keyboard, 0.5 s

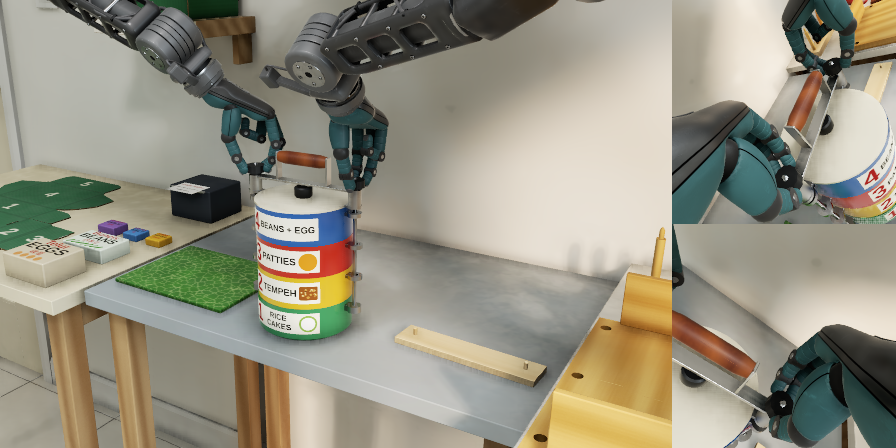R 27 285 1023, 2 100 4, 51 -5 86, 20, tips 12 29 124, 24 63 126, 6 64 125, -10 43 55. L -127 285 1110, 6 100 1, -96 6 -26, 19, tips 16 -30 124, 23 -65 125, 6 -64 125, -10 -43 56. Base. Camera 1294, 0 33 95, 100 0 0

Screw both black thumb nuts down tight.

R> a1 s1 e14 x15 thumb 1 -3 1 L> x15 thumb 0 1 0
